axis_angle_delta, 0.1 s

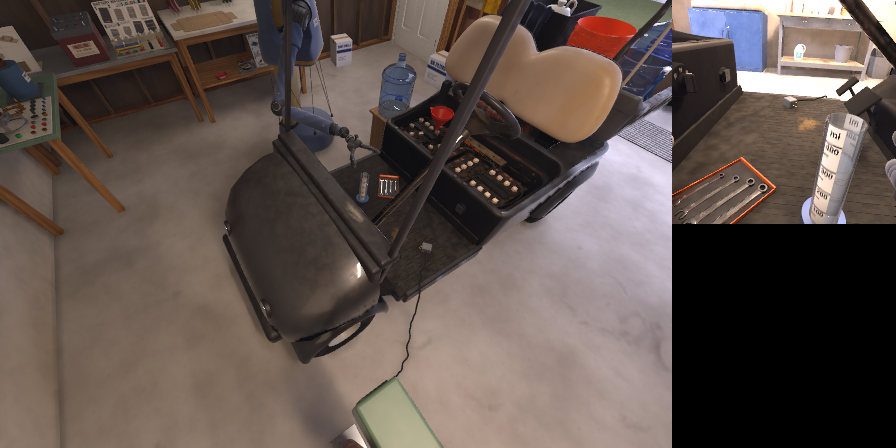R 647 -878 558, 69 -70 -19, -71 -70 0, 152, tips 0 -105 168, 15 103 170, -15 103 170. Base. Camera 685 -2346 1822, -10 58 -81, 99 16 0

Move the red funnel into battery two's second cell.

position: 2.8 3.0 4.6; rotation: 0.61 0.68 0.41 5.0; thumb: 0.0 -0.3 -0.2; index: 0.0 0.4 -0.2; middle: 0.0 0.4 -0.2
base: 0.0 0.0 0.0
